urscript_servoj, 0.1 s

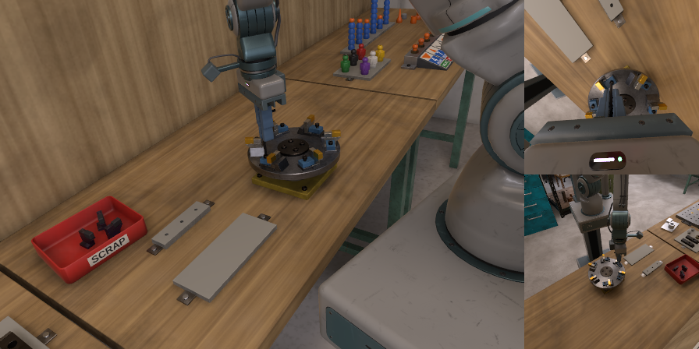R joints -24 36 -32 114 29 39 80, 515 -15 141, -2 -1 -100, 96 -28 -2, 4. Torso joints 579. Base. Camera -51 444 525, 66 -51 -55, -66 -75 -10
servoj([-0.4133, 0.6236, -0.5565, 1.9947, 0.4991, 0.6796, 1.3932])
rq_move(245)
set_torso([0.579])
set_base([0.000, 0.000, 0.0000])

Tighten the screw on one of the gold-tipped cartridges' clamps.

servoj([-0.3018, 0.5953, -0.4141, 1.9858, 0.3741, 0.6499, 0.9587])
rq_move(255)
set_base([0.000, 0.000, 0.0001])
